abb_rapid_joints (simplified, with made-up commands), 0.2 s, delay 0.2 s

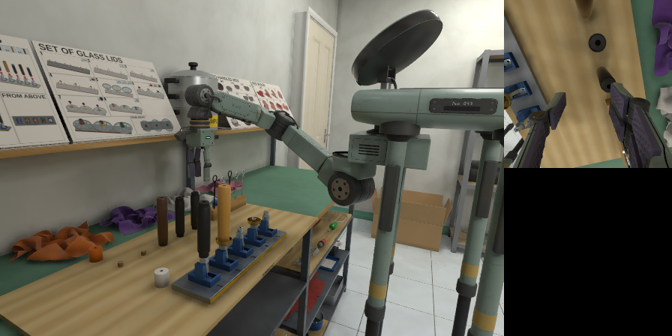R joints 25 118 -75 90 -61 103 0, 657 222 212, -1 -1 -100, 95 -30 -1, 56. Torso joints 619. Base. Camera 51 986 427, 47 -86 -19, -87 -48 3
MoveAbsJ [24.6,117.7,-75.4,90.4,-61.1,103.1,0.1], v10, fine, tool0;
g_MoveTo 55.8;
Set_torso [618.7];
Set_base [0.0,0.0,0.0];

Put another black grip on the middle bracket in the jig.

MoveAbsJ [14.8,115.0,-82.2,82.9,-65.8,99.9,-0.8], v200, fine, tool0;
Set_base [-0.2,0.2,0.0];
